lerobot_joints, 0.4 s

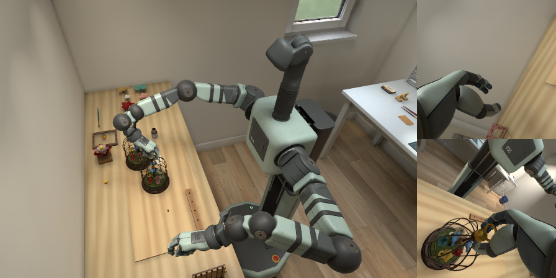R joints 108 11 25 43 -25 -98 -113, 554 -151 211, 0 0 -100, -81 59 0, 30, tips 13 18 104, 20 61 105, 5 61 105, -9 34 55. L joints 125 82 72 120 48 16 -74, 532 330 302, 41 2 -91, -88 27 -39, 32, tips 12 -17 104, 20 -62 105, 6 -62 105, -8 -33 55. Torso joints 790. Base. Camera 579 656 1113, -24 -66 -71, -95 30 4
{"right_j1.pos": 108.5, "right_j2.pos": 10.8, "right_j3.pos": 24.8, "right_j4.pos": 43.0, "right_j5.pos": -24.7, "right_j6.pos": -97.8, "right_j7.pos": -113.4, "right_grip.pos": 38, "right_thumb_x.pos": 12.6, "right_thumb_y.pos": 17.8, "right_thumb_z.pos": 104.5, "right_index_x.pos": 20.2, "right_index_y.pos": 60.7, "right_index_z.pos": 104.9, "right_middle_x.pos": 5.2, "right_middle_y.pos": 60.8, "right_middle_z.pos": 104.9, "right_ring_x.pos": -8.7, "right_ring_y.pos": 33.5, "right_ring_z.pos": 55.5, "left_j1.pos": 125.2, "left_j2.pos": 81.7, "left_j3.pos": 72.1, "left_j4.pos": 119.6, "left_j5.pos": 48.1, "left_j6.pos": 16.0, "left_j7.pos": -74.0, "left_grip.pos": 40, "left_thumb_x.pos": 12.4, "left_thumb_y.pos": -17.0, "left_thumb_z.pos": 104.2, "left_index_x.pos": 19.8, "left_index_y.pos": -61.8, "left_index_z.pos": 105.4, "left_middle_x.pos": 5.6, "left_middle_y.pos": -61.9, "left_middle_z.pos": 105.4, "left_ring_x.pos": -8.4, "left_ring_y.pos": -33.5, "left_ring_z.pos": 55.3, "t1.pos": 790.3, "forward.pos": 0.0, "left.pos": 0.0, "turn_left.pos": 0.0}

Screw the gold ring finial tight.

{"right_j1.pos": 108.5, "right_j2.pos": 10.7, "right_j3.pos": 24.8, "right_j4.pos": 42.7, "right_j5.pos": -24.5, "right_j6.pos": -97.9, "right_j7.pos": -113.4, "right_grip.pos": 37, "right_thumb_x.pos": 12.4, "right_thumb_y.pos": 17.9, "right_thumb_z.pos": 104.5, "right_index_x.pos": 20.2, "right_index_y.pos": 60.6, "right_index_z.pos": 104.9, "right_middle_x.pos": 5.2, "right_middle_y.pos": 60.9, "right_middle_z.pos": 104.9, "right_ring_x.pos": -8.7, "right_ring_y.pos": 33.5, "right_ring_z.pos": 55.6, "left_j1.pos": 125.2, "left_j2.pos": 81.6, "left_j3.pos": 72.1, "left_j4.pos": 119.5, "left_j5.pos": 48.0, "left_j6.pos": 15.9, "left_j7.pos": -74.1, "left_grip.pos": 40, "left_thumb_x.pos": 12.5, "left_thumb_y.pos": -16.9, "left_thumb_z.pos": 104.2, "left_index_x.pos": 19.8, "left_index_y.pos": -61.9, "left_index_z.pos": 105.4, "left_middle_x.pos": 5.5, "left_middle_y.pos": -61.8, "left_middle_z.pos": 105.5, "left_ring_x.pos": -8.4, "left_ring_y.pos": -33.4, "left_ring_z.pos": 55.3, "t1.pos": 790.3, "forward.pos": 0.0, "left.pos": 0.0, "turn_left.pos": 0.0}
